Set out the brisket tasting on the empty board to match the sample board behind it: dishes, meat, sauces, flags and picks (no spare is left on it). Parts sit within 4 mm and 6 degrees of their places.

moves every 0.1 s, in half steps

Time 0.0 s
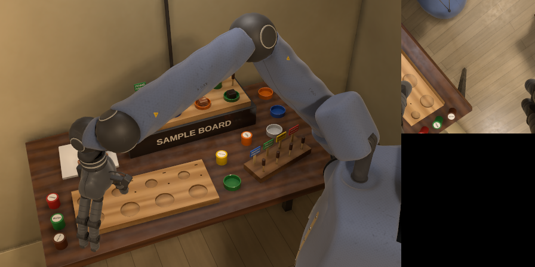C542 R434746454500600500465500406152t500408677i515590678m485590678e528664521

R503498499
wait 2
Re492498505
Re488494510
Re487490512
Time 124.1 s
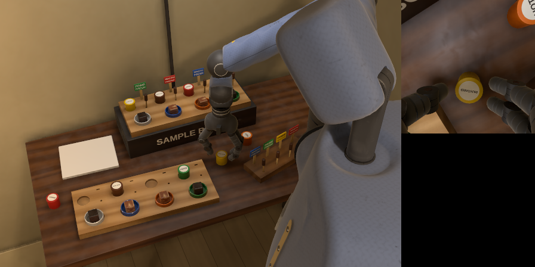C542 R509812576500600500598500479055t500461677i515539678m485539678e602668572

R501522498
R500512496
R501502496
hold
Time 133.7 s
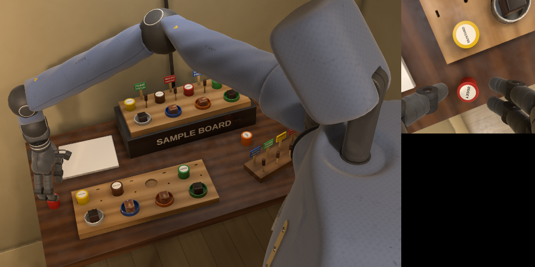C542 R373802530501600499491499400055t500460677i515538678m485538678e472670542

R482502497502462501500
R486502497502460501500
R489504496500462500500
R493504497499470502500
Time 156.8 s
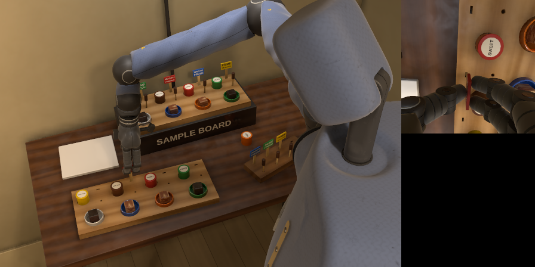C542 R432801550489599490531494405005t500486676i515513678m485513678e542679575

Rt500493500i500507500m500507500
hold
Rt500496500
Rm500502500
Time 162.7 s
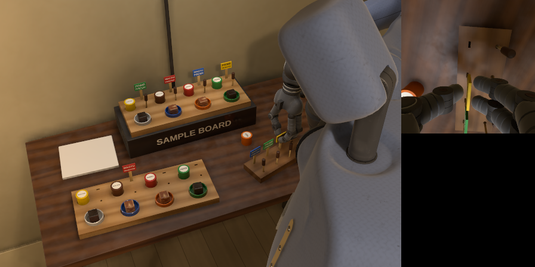C542 R563800584489599492560500420010t500483676i515516678m485515678e650650548

Rt500504500i500495500m500495500
Rt500504500i500495500m500495500
Rt500504500i500495500m500495500
Rt500504500i500495500m500495500
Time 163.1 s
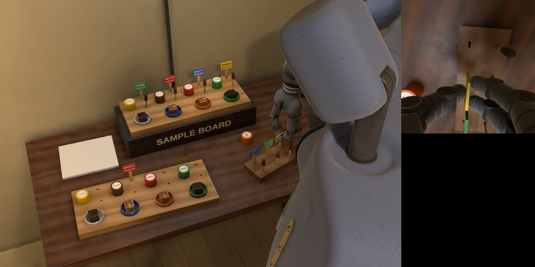C542 R563800584489599492560500420001t500487677i515511679m485510679e650650548

Rt500501499i500498499m500498499
Rt500504498i500497498m500497498
Rt500507496i500495497m500495497
hold
Rt500508497i500495498m500495498
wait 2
R499476497
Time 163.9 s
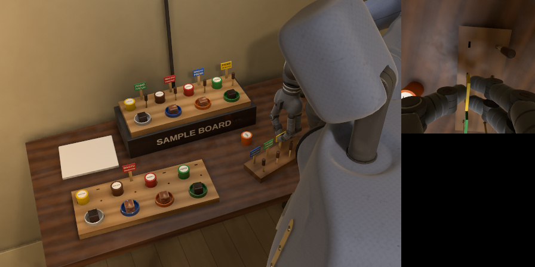C542 R563800584489599492560500420000t500488676i515510678m485510678e650650548

R499456497
R494446498500504500500
R482446497498508499500e503500497
R454458498498508499500e484514513
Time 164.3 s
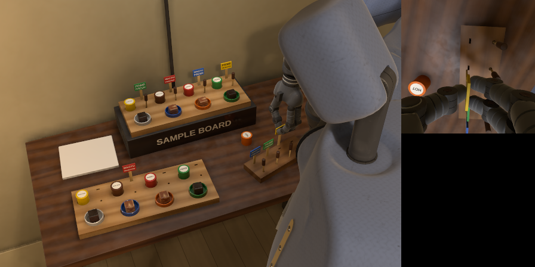C542 R561790584489599492557500418000t500488676i515510678m485510678e652648546

R427474500498508499500
R405488503498510499500
R397496502498510499500
R393502496499510497500e421532556
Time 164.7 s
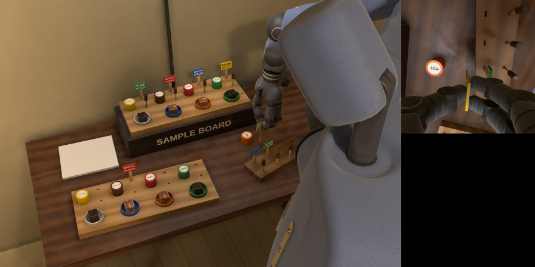C542 R542787585488599492552499414000t500488676i515510678m485510678e642652554

R393502490499508497500e420536553
R396502482498508499500
R400502477500510500500
R401502469500510500500
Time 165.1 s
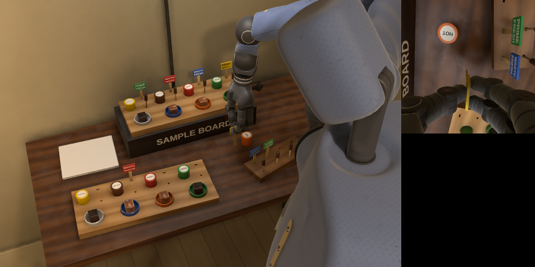C542 R520789581489599491545497411000t500488676i515510678m485510678e625658564

R401502461500510500500
R405502456500510500500
R407504452497510501500
R417506454497508501500
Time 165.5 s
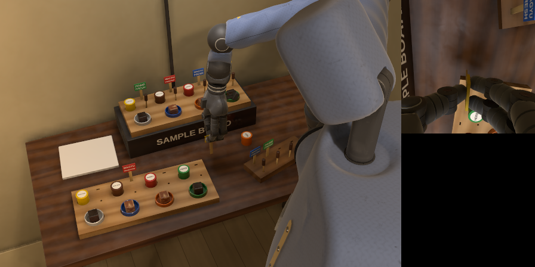C542 R498790572489599491539496408000t500488676i515510678m485510678e608663571

R429506461498508499500
R447508470500510500500
R467510479500508500500
R486506486499504502500
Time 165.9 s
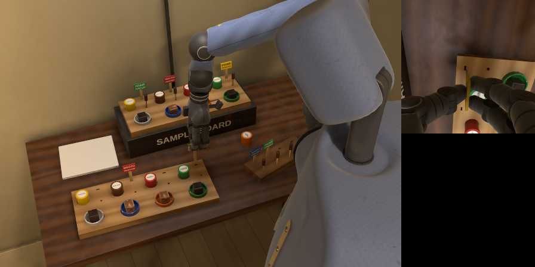C542 R486793566489599491533495406000t500488676i515510678m485510678e596666574

R498500495499502502500
hold
hold
R501496498500500500500
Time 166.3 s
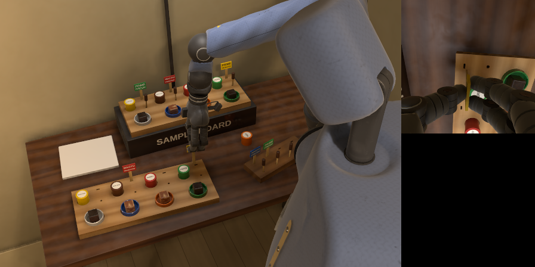C542 R486793565488599491532495405000t500488676i515510678m485510678e596666574

hold
R504498501
R507500505503502499500
R507504505
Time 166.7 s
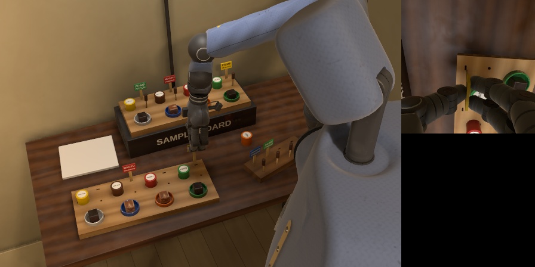C542 R486794566489599492531495405000t500488676i515510678m485510678e596666574

R506504502
R504506500
R503508499
R503508499
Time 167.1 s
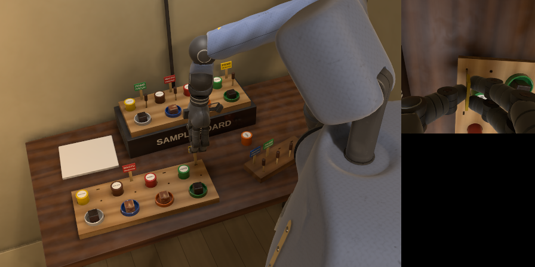C542 R487796567489599492531496405000t500488676i515510678m485510678e596666574

R501508496
R501508496
R501508496
R501508496
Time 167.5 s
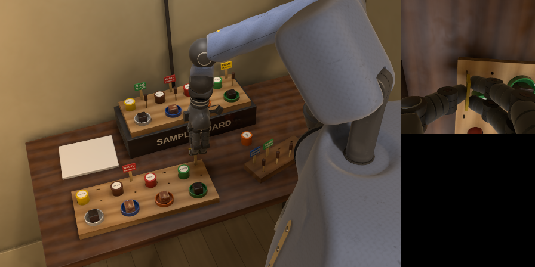C542 R487798567489599492531495405000t500488676i515510678m485510678e595667574

R501508496
R501508498
R501504498
hold
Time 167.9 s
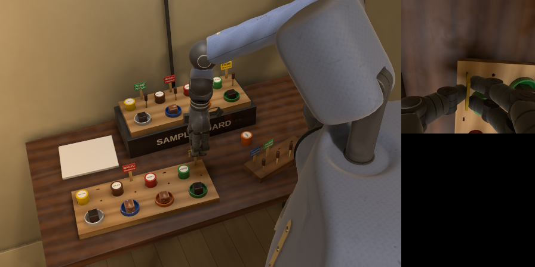C542 R487800567489599492531496405000t500488676i515510678m485510678e594667574

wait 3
R503496497
hold
hold
Rt500506497
Rt500503499i500498499m500498499
Rt500499500i500501500m500501500
Rt500498500i500502500m500502500
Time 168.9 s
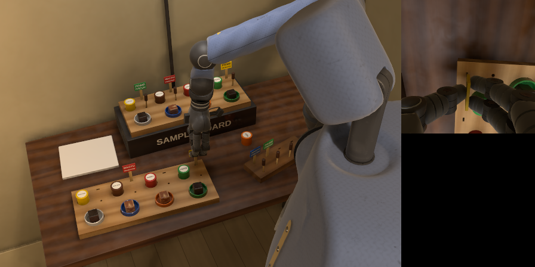C542 R487800567489599492531496405001t500487676i515511678m485511678e595667574

Rt500497500i500503500m500503500
Rt500496500i500504500m500504500
Rt500493500i500507500m500508500
Ri500506500
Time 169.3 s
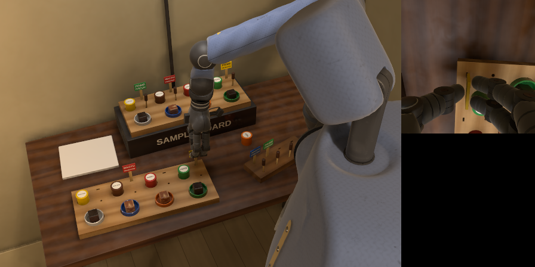C542 R487800567489599492531496405010t500482676i515515678m485515678e595667574

Ri500505500
hold
hold
hold
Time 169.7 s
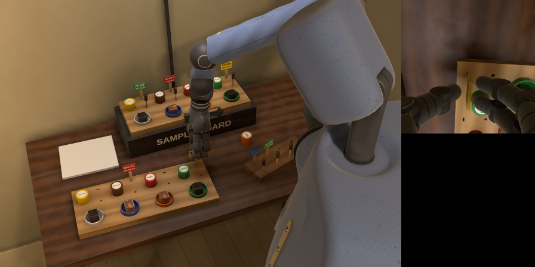C542 R487800567489599492531496405018t500479676i515520678m485520678e595667574

R501476496
R503454497m500501500
R516446497502494501500
R534452496503488499500
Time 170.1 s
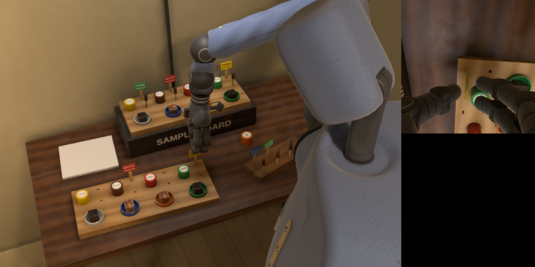C542 R488793567489599492533496406019t500479676i515520678m485520678e598666573

R562462495502486501500
R585474496502486501500
R603484494500486500500e593482469
R609490494500486500500e596488461
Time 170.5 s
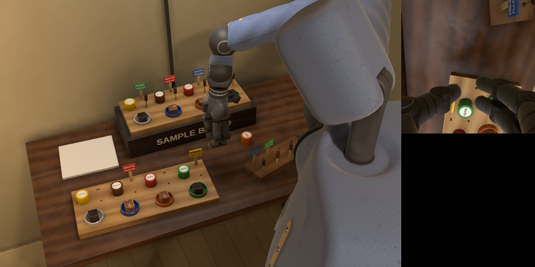C542 R505788567489599492542498409019t500479676i515520678m485521678e615661568

R611496495502486501500
R609500494502486501500
R601502493500486500500
R589504495500486500500e569478459
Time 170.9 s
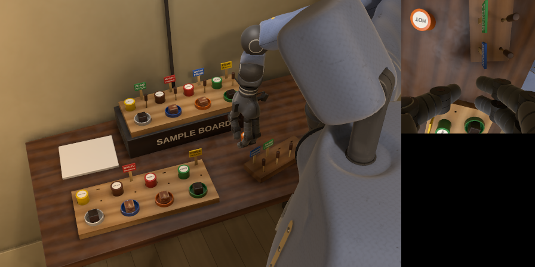C542 R528788566489599492552499414019t500479676i515520678m485521678e634655559

R567508497501488503500
R544510497501488503500
R522506498
hold
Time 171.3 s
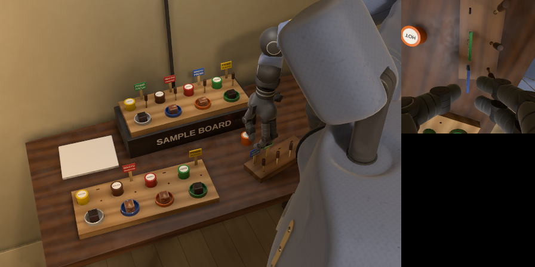C542 R539790566488599492558500419019t500479676i515520678m485521678e642653554

hold
hold
R500496496
hold
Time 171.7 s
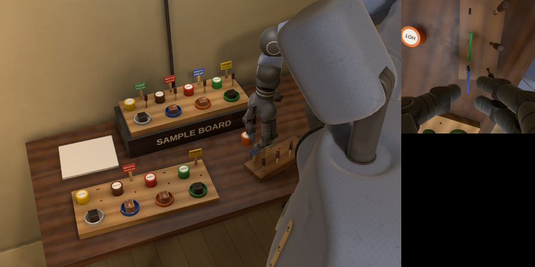C542 R538790566489599492558500419019t500479676i515520678m485521678e642653554

hold
R500498496
hold
hold
hold
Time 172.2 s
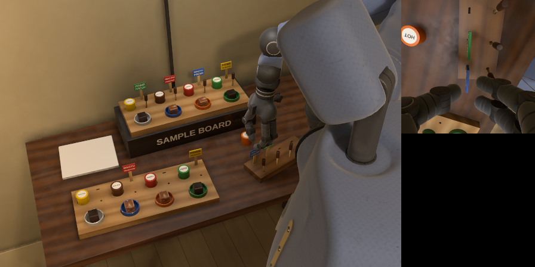C542 R538790566489599492558500419019t500479676i515520678m485521678e642653554

R498510499500498500500
R497524501500496500500
R498532499
R500534500
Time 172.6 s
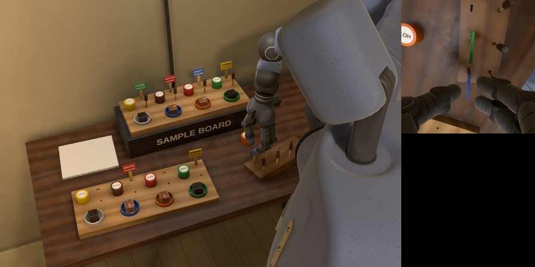C542 R538796566489599491560500420019t500479676i515520678m485521678e639653556

R501530498
R501524496e493510506
R501510496
hold
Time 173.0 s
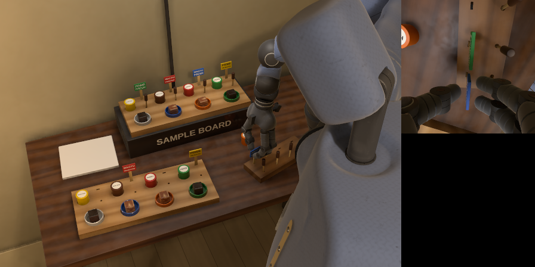C542 R538800566489599491560500420019t500479676i515520678m485521678e637655557

R501496498
Rt500504500i500495500m500495500
hold
Rt500504500i500495500m500495500
Rt500504500i500495500m500495500
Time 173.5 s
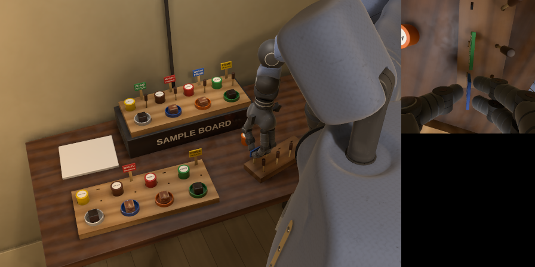C542 R538800566489599492560500420011t500482676i515516678m485516678e637655557

Rt500504500i500495500m500495500
Rt500504500i500495500m500495500
Rt500504500i500495500m500495500
Rt500504500i500495500m500495500
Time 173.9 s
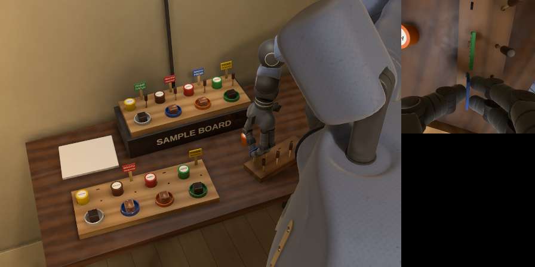C542 R538800566489599492560500420002t500486676i515511678m485511678e637655557

Rt500501499i500499499m500498499
Rt500504498i500497498m500497498
Rt500507496i500495497m500495497
hold
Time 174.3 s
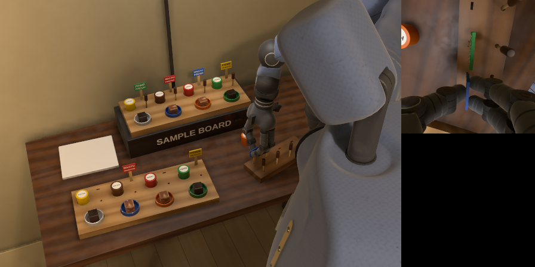C542 R538800566489599492560500420000t500487676i515510678m485510678e637655557

Rt500507497m500495498
hold
Ri500495498
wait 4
R500498500
hold
hold
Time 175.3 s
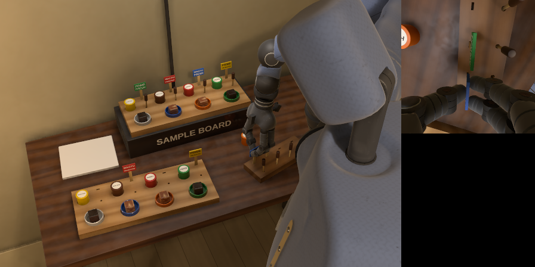C542 R538800567489599492560500420000t500487676i515510678m485510678e637655557

hold
R501476496
R500454496
R491444495500504500500
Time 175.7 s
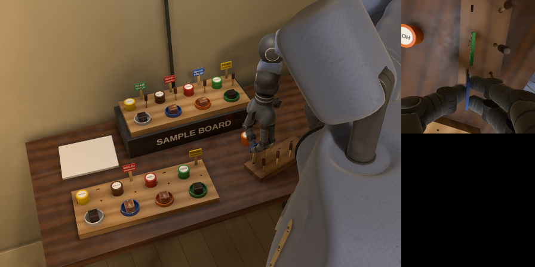C542 R538794566489599492559500419000t500487676i515510678m485510678e639654556

R478444490500508500500
R452454480499510497500e482510515
R424466469499510497500e449524532
R402480465499508497500e430530544
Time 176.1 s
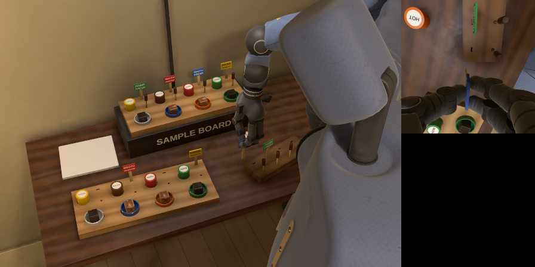C542 R526786562489599492553499415000t500487676i515510678m485510678e635655558

R396488463498508499500
R396492465498510499500
R394492469498510499500
R393494477498510499500
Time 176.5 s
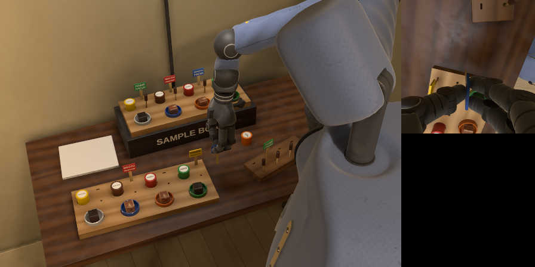C542 R503785555489599491547497412000t500487676i515510678m485510678e616661568

R392492485498510499500
R391492493500510500500
R390492502500510500500
R393496507500510500500e397520523
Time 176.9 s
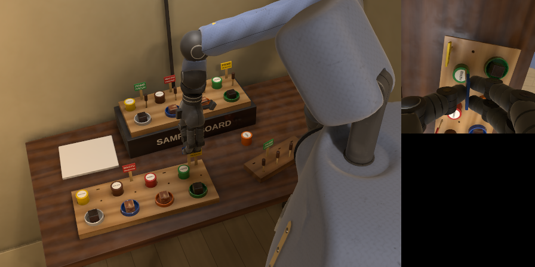C542 R479784554489599491540496409000t500487676i515510678m485510678e593667574

R394502509500508500500e399516518
R407516510499508502500e408516512
R426530509500510500500
R456534505500510500500
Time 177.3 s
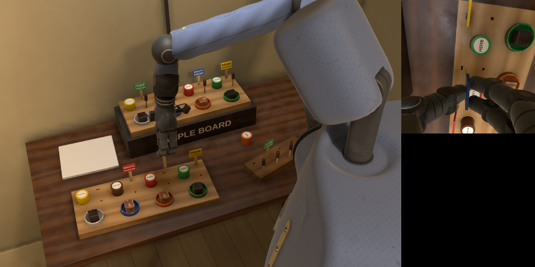C542 R460789557490599491534495406000t500487676i515510678m485510678e573670577

R480532501499510502500
R498520499
hold
R501496496
